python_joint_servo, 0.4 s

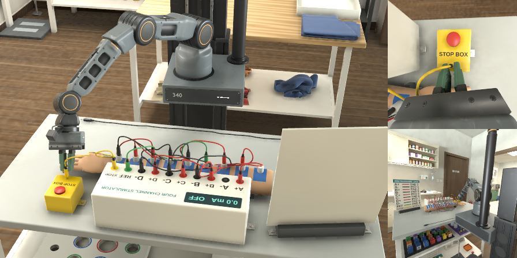R joints 32 64 56 33 38 -61, 673 -313 94, 54 6 -84, 11 -99 0, 10. Torso joints 518. Base. Camera 1871 183 1035, -83 -8 -54, -10 99 0
arm.servo_j([0.565, 1.112, 0.981, 0.583, 0.663, -1.066])
arm.gripper.move(0.010)
torso.move(0.518)
base.move(0.000, 0.000, 0.000)

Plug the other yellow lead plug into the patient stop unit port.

arm.servo_j([0.564, 1.137, 0.969, 0.589, 0.654, -1.075])
arm.gripper.move(0.000)
